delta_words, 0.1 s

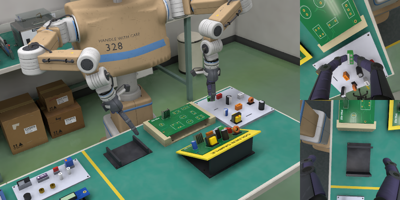R -163 786 1171, 27 94 19, 54 2 -84, 126, tips 0 -91 135, 0 90 136. L 196 821 1375, 0 100 0, -8 0 100, 9, tips 0 14 145, 0 -12 146. Base. Camera 898, -4 51 86, 100 8 0

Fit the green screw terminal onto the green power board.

R right 0 tipaway 0t500500499i500501500 L left 19 near 2 cw 25 close 9t500486494i500522489 B500500500
